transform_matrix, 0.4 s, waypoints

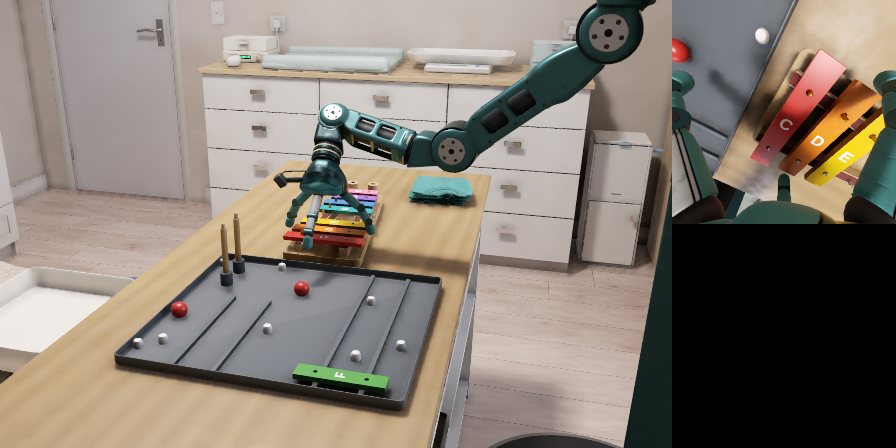R 559 181 837, -5 13 -99, 28 -95 -14, 148, tips 0 -104 139, 90 52 140, -90 52 140. Base. Camera -165 1290 1366, 49 -79 -35, -85 -53 0
matrix: 0.958 0.284 -0.046 0.559 0.288 -0.949 0.128 0.181 -0.007 -0.136 -0.991 0.837; gripper: 0.148; thumb: 0.000 -0.104 0.139; index: 0.090 0.052 0.140; middle: -0.090 0.052 0.140
base: 0.000 0.000 0.000

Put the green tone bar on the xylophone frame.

matrix: 0.958 0.284 -0.046 0.542 0.288 -0.949 0.128 0.207 -0.007 -0.136 -0.991 0.860; thumb: 0.000 -0.096 0.146; index: 0.082 0.047 0.146; middle: -0.083 0.048 0.145
